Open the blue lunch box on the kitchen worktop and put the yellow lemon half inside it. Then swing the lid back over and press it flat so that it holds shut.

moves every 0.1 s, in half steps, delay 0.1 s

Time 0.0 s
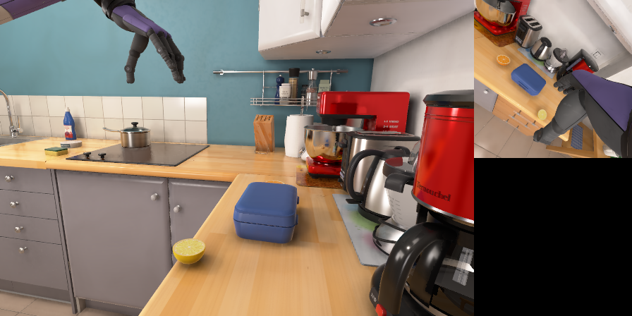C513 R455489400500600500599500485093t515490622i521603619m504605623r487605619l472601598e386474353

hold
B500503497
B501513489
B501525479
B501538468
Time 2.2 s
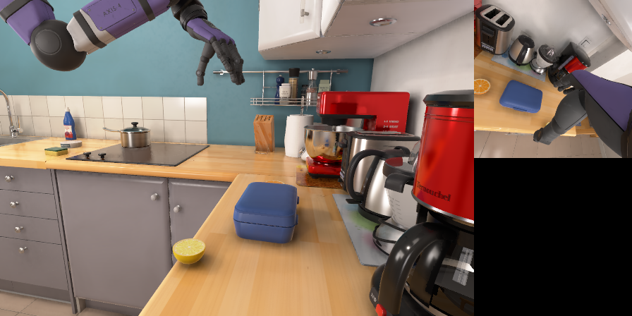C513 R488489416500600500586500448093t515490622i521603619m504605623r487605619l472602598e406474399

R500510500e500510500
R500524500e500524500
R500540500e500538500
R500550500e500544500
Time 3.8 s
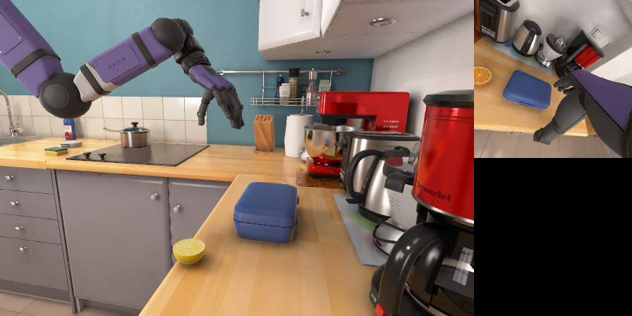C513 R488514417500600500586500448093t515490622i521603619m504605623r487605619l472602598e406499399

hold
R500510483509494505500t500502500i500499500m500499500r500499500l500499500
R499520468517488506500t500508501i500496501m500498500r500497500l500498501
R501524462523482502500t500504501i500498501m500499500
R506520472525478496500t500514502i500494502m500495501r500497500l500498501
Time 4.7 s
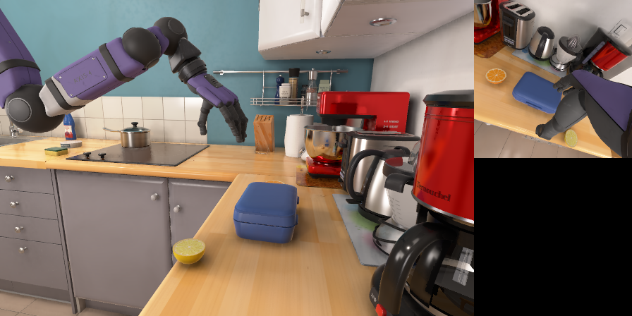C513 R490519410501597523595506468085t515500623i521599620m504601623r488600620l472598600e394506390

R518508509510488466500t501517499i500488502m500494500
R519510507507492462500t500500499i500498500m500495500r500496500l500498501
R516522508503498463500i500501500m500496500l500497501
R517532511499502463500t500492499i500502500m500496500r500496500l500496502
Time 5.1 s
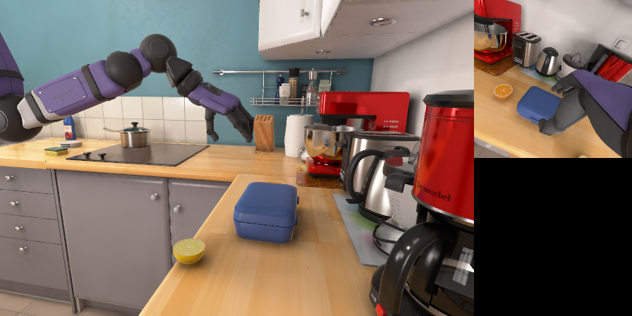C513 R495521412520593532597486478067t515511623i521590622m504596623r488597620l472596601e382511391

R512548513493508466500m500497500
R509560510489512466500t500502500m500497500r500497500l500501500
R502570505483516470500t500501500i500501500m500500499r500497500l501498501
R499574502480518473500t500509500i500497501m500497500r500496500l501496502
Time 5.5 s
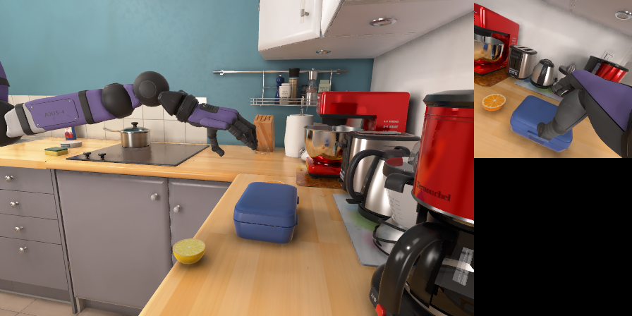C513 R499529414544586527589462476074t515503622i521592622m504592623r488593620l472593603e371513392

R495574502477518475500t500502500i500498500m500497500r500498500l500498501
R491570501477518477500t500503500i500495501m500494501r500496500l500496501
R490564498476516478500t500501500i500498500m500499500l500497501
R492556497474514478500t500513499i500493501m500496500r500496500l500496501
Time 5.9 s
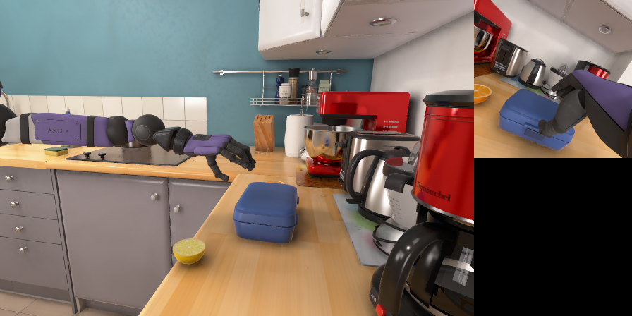C513 R499544413561579507577443472067t515507622i521590623m504589623r488589620l472590604e367514394

R492544499475512476500t499500500i500497500l500502500
R493534502475508476500t500503500i500497500r500497500l500498501
R495526502474504478500t501516497i500490500m500494499
R498516506478502479500t501500500i500499500m500499500
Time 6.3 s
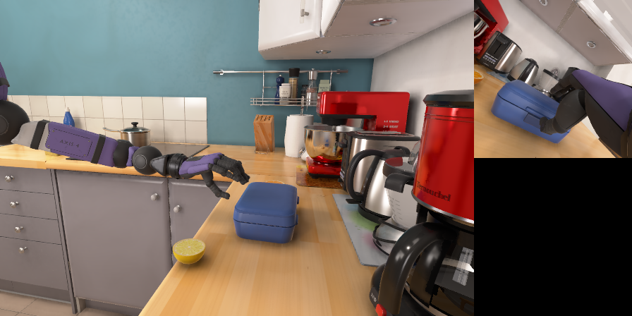C513 R497554412574567487564426479058t515512622i521585623m504585623r488585620l472588605e371513398

R500508506488502487500t501512498i500492500m500494500
Rt499490501i500504499m500501500
Ri500503500
Rm500503500
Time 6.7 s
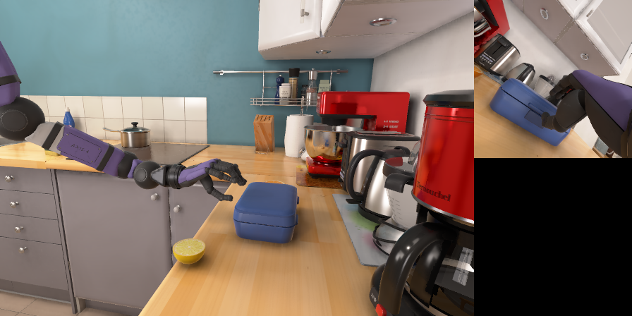C513 R497556412580557480555418486043t516522621i521578623m504580623r488584620l472585606e376512402

hold
R509504499
R518510498500498500500
R526514499
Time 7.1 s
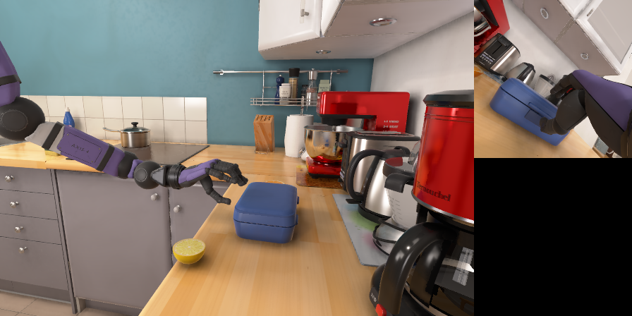C513 R498556412579557480556418486056t515512622i521583623m504583623r488584620l472585606e376511402

R527518497
R526510499
R520500497
R510490497
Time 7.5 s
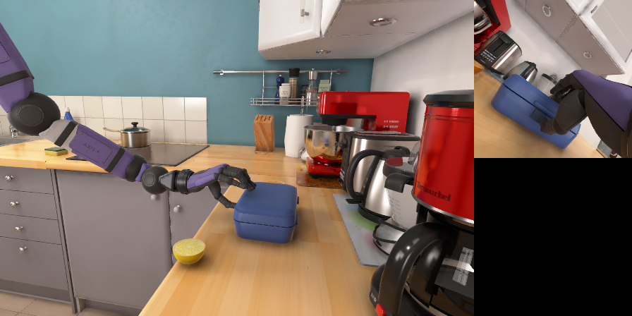C513 R503559412580557481555418487056t515512622i521583623m504583623r488584620l472585606e384509405

R505480498
R503468499501500503500
R504458499502500505500
R510448497502500507500t501501500
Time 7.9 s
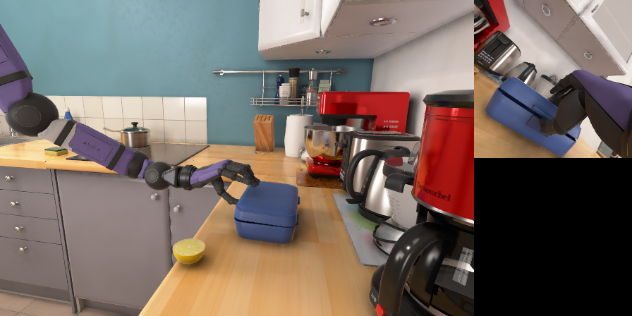C513 R505555411579558481556418486057t515511622i521583623m504583623r488584620l472585606e382510403

R518438496501500509500
R530428494501500509500
R538426490503500510500t500501500
R549428488503500510500
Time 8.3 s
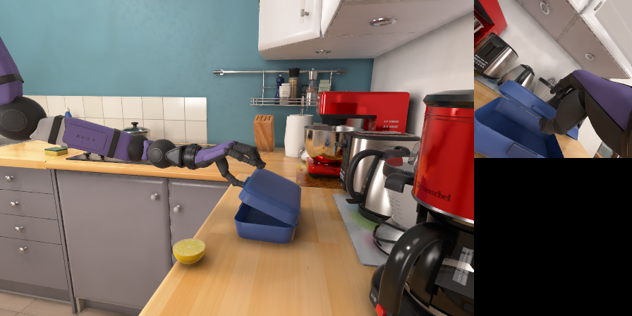C513 R508543410575563481561422485056t515512622i521583623m504583623r488584620l472585606e378511400

R559434485503500510500t500501500
R565442485503500510500
R568452484503500510500
R566464484503500510500
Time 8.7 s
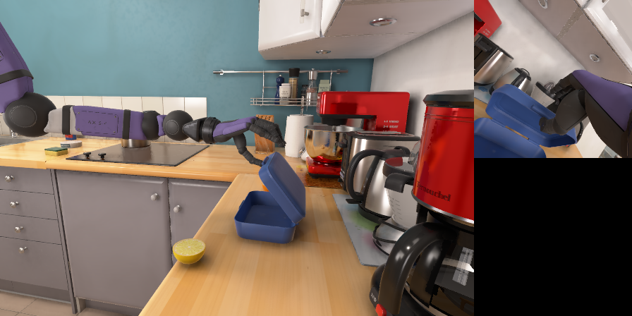C513 R520529408571569483567427484056t515512622i521583623m504583623r488584620l472585606e386509401

R563474485501500509500
R554482486502500507500
R542488490502500505500
R524496494
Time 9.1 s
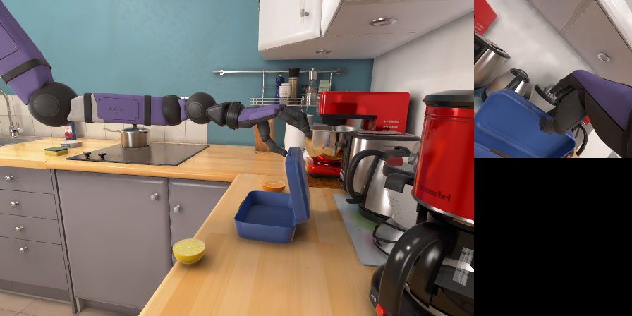C513 R533523405566573484571432483055t515512622i521583623m504583623r488584620l472585606e399503402

hold
hold
hold
hold
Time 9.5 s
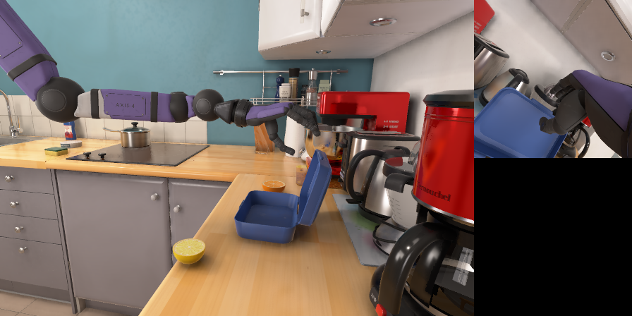C513 R536522404565574484572433482055t515512622i521583623m504583623r488584620l472585606e402501402

hold
R481510489502500507500t500499500i500501500m500501500r500501500
R458520474503500514500t500497500i500503500m500502500r500502500l500502499
R437530458504500518500m500502500
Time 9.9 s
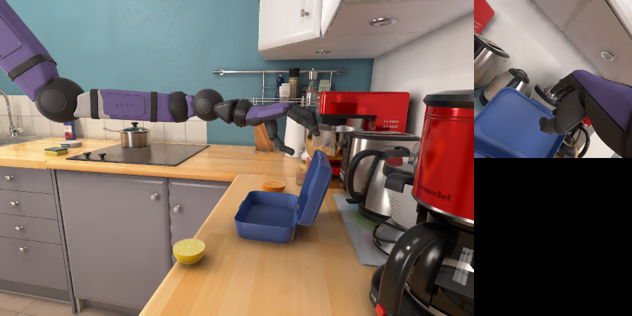C513 R535523403564575485573434482056t515512622i521583623m504583623r488584620l472585606e401502402

R428532452504500523500t500497500i500503500m500503500r500503500l500503499
R420534450506500525500
R420532450506498524500t500497500i500502500m500503500r500503500l500502499
R419532447506500524500
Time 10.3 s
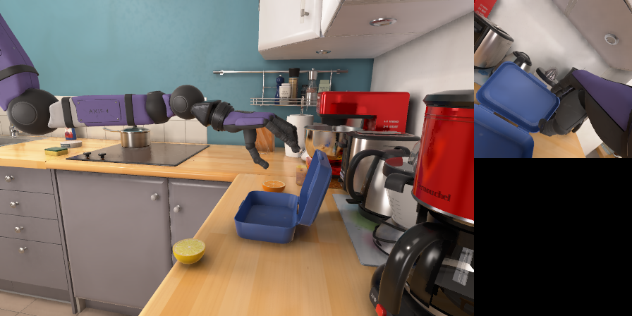C513 R520530394551585487583447480062t515509622i521587623m504586623r488587620l472588605e389508396

R421534448506500524500t500497500i500503500m500503500r500503500l500502499
R422534450506500524500
R421536448506500525500t500497500i500503499m500503500r500503500l500503499
R423538448505500527500
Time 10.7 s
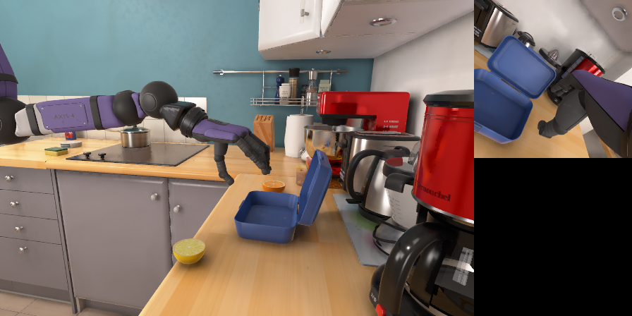C513 R502537383536593492590463478068t515506622i521589623m504589623r488590620l472590604e377512391

R425542449507500528500t500496500i500503499m500504500r500504500l500503499
R428550452507500528500m500503500
R434556454508500531500t500497500i500503499m500503500r500503500l500502499
R451554465507500528500t500498500
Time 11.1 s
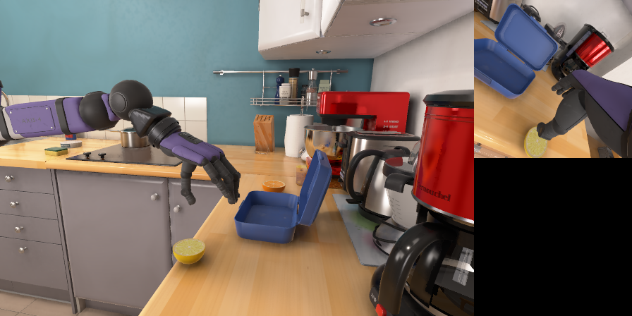C513 R485547372517599496596483477076t515502622i521593622m504593623r488594620l472593603e368514389

R467546475504500523500
R483528489503500514500
R495510496
hold
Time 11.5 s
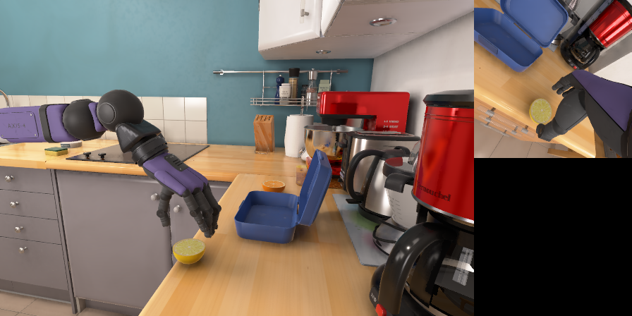C513 R476556367500600500597500477079t515500622i521595621m504595623r488595620l472594602e368514387

hold
R500514500t500501500i500499500r500499500
R503530499t500502500i500498501m500498500r500498500l500499501
R503540499
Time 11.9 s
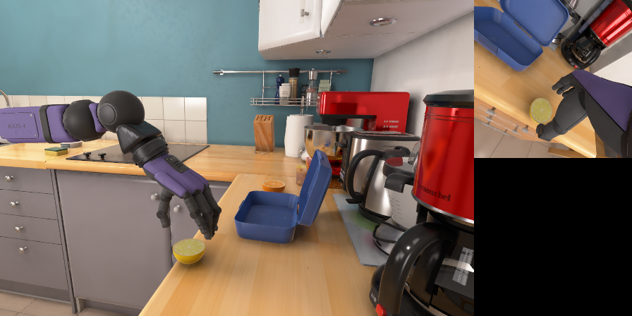C513 R477557367500600500597500477079t515500622i521594621m504595623r488595620l472594602e368514387

R503540499t500502500i500498501m500498500r500498500l500498501
R501538498
R501534498
R503520499
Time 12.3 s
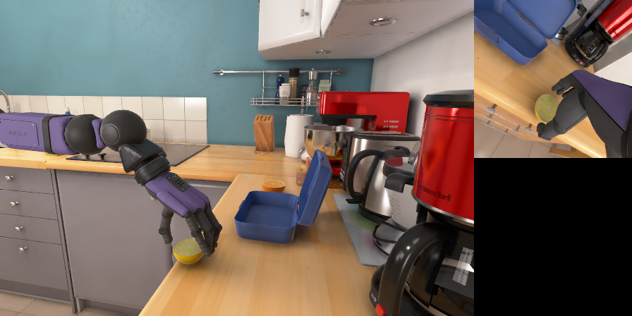C513 R477566367500600500597500477075t515503622i521592622m504593623r488593620l472592603e368514387

hold
hold
Rt500503500i500496501m500495500r500497500l500497501
Rt500511500i500488501m500488500r500489500l500490503
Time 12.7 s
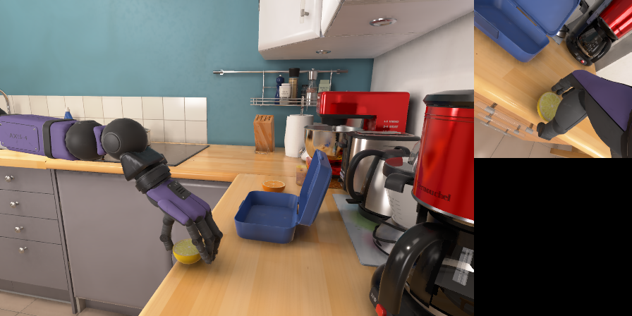C513 R477568366500600500597500477074t515503622i521592622m504592623r488592620l472592603e368514387

Rt500511500i500488500m500488500r500489500
Rt500509500i500490500m500490500r500490500l500493502
Ri500498500m500495500r500496500l500495501
Rt500498500m500501500r500495500l500496501
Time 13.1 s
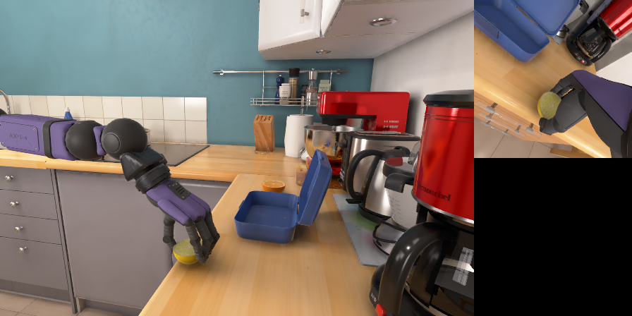C513 R477568366500600500597500477052t515512622i521580623m504579623r488580620l472582606e368514387

Rt500504499i499497500m500500499
Rt500510498i499493499m500498499
Rt500511499i500493500
Rt500514498i500488499m500492500r500496500l501495501
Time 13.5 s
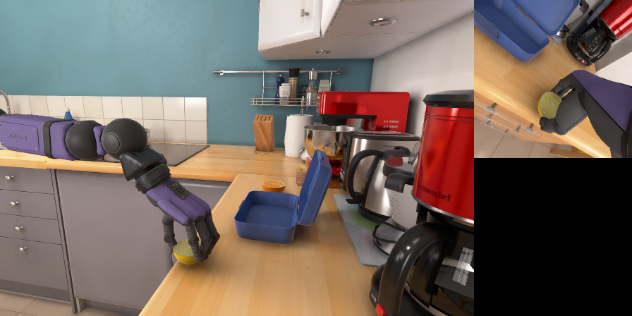C513 R477568366500600500597500477050t516514622i521580623m504579622r488576620l472579607e368514387

Rr500495500l501494501
Rt501514497m500492499r500495500
Rt501515497
R501496503
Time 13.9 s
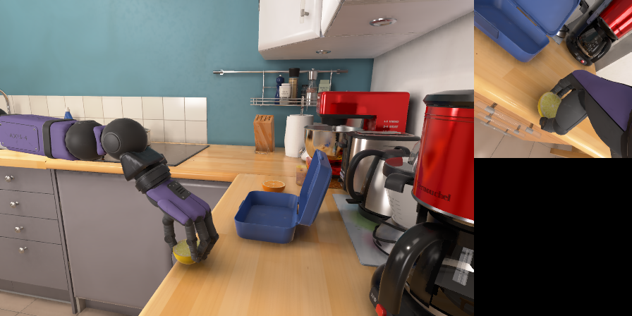C513 R477568366500600500597500477048t515514622i521577623m504577623r488571620l473573608e368514387

R509474510t500513498m500494499
R522450521i500491500
R544434537t500512498i500492500m500495499
R559436554t500511498
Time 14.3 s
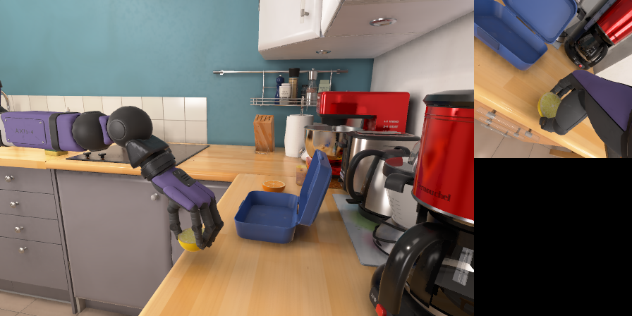C513 R480562369500600500597500476048t515514622i521578623m504577623r488571620l473573608e370514387

R573446567t500509498i499493499m500496499
R578464573t500506499i499494499
R581478576t500509498i500493499
R581488576t500510498i500492499m501495499
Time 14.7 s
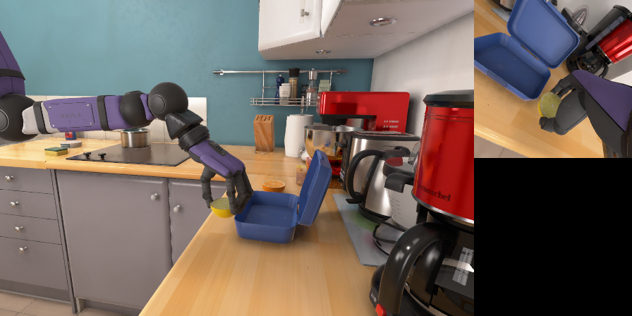C513 R496552384500600500597500477049t516514622i521578623m504577623r488571620l473573608e384510390

R583496577t500511498
R580504574
R568508563
R551512548
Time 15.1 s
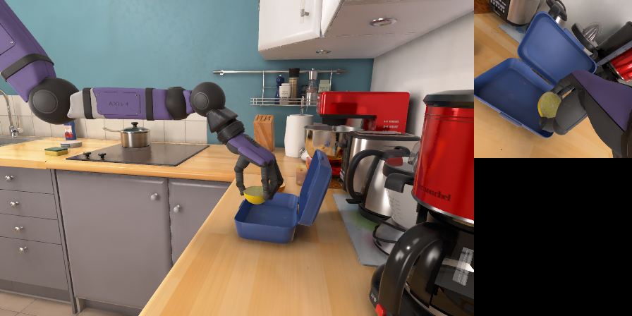C513 R513552400500600500597500477049t516514622i521578623m504577623r488571620l473573608e402502397

R527508525t499511498
R508502507
R498502499
hold
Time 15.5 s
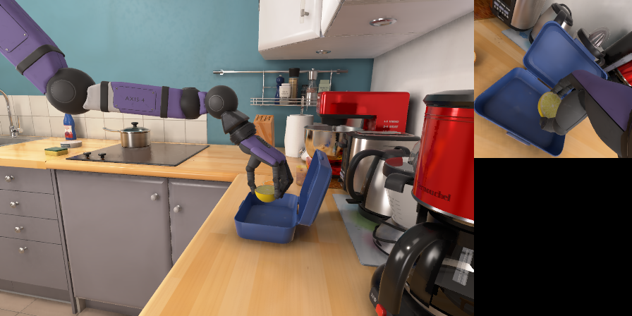C513 R518553404500600500597500477049t515514622i521578623m504577623r488571620l473573608e409496400

R500504500
R501522498
R503542497
R505552498500502500500
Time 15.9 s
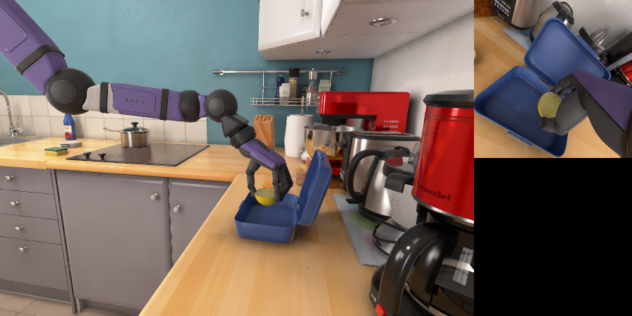C513 R518556404500600500597500477049t515514622i521578623m504577623r488571620l473573608e409497400

R505552498
R503542499
R500532500t500508499i500495500m500496499
R499516502t500503500i500498500m500499500
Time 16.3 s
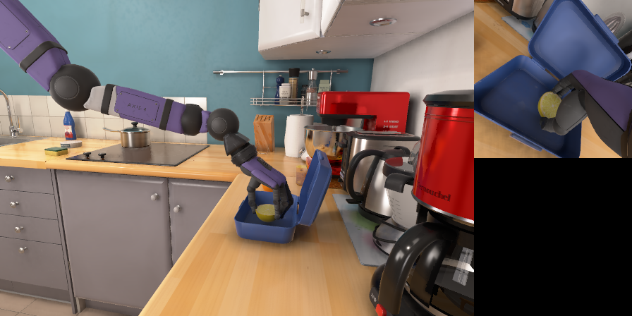C513 R519566404500600500597500476049t515514622i521578623m504577623r488571620l473573608e412495400

Rt500499500i500501500m500501500r500501500l500501500
Rt500498500i500502500m500502500r500503500l500502500
Rt500497500i500503500m500503500r500504500l500504500
Rt500496500i500504500m500504500r500505500l500505499
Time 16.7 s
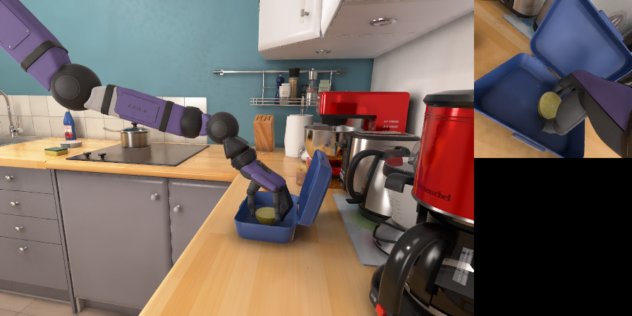C513 R519567404500600500597500476053t515511623i522580623m504579623r488573620l473574608e412494400

Rt500494499i500508500m500508500r500515500l500509498
Rt500497499m500507500r500514500l500509498
Rl500509498
Rr500503499l499506498
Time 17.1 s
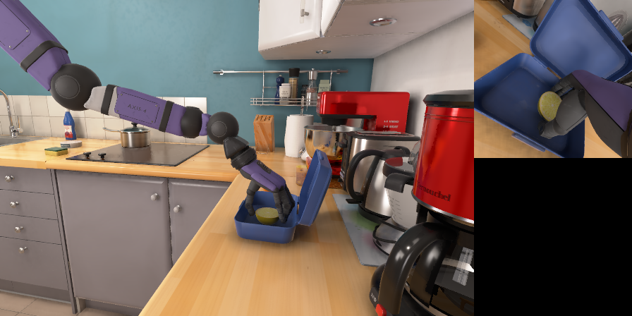C513 R519567404500600500597500476066t515506622i522588623m504587623r488587620l473584606e412494400

Ri499500500
hold
hold
R502474501500500494500t500501501i500497501m500499500r500499500
R504444501498502489500t500506501i500495501m500498500r500496500l500497501
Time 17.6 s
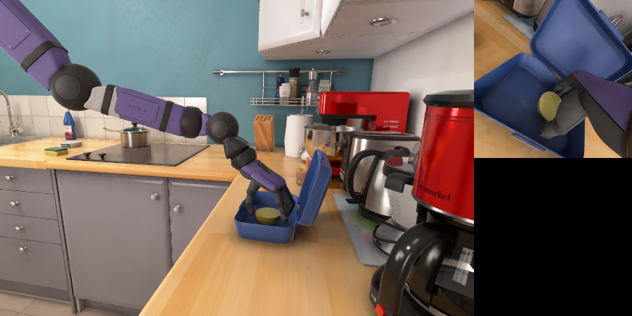C513 R519567404500600500597500476066t515507622i521589623m504588623r488588619l472588605e412494400

R510422502497502486500t500504500i500496500m500496500
R520410503497500484500t500501500i500501500m500499500r500495500l500496501
R525410501497500486500t500505499i500499500m500498500l500497501
R529416502496500488500t500502500i500497500m500495500r500495500l500497501
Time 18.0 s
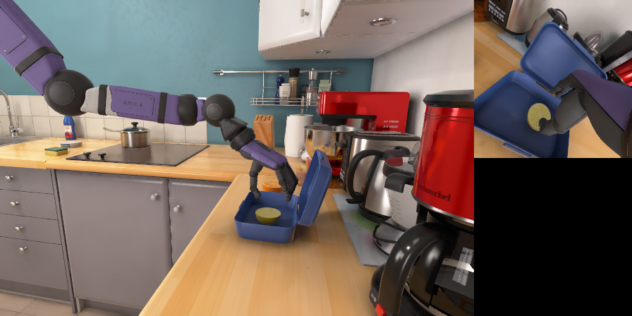C513 R521552404510599498596490475059t515510622i521585623m504585623r488584619l472585606e408497401

R533420502496500488500t500503500i500493500
R535428498496500488500t500502500i500492500m500495500r500495500l501496501
R537434497495502490500t500503500m500495500r500496500l501495501
R544440497497500490500t500507500i500494500m500495500r500495500l500495501
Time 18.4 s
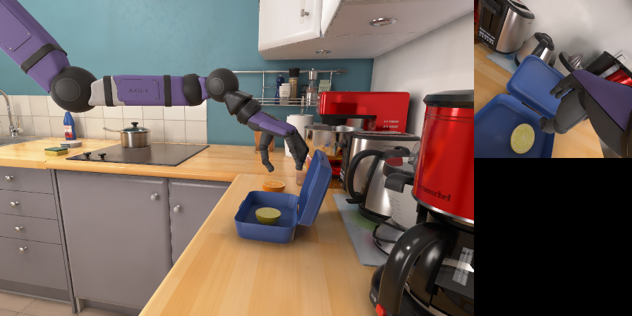C513 R528535404519598496595480476050t515514622i521579623m504580623r488579619l472582606e411495402

R548450496497500490500t500503500m500494500r500496500l500495501
R553466489495500490500t500506500i500496500m500494500r500495500l500495501
R557488491497498490500t500500499i500496499m500499499r500497500l500497500
R553508489499498491500t500507498i500494499m500497499
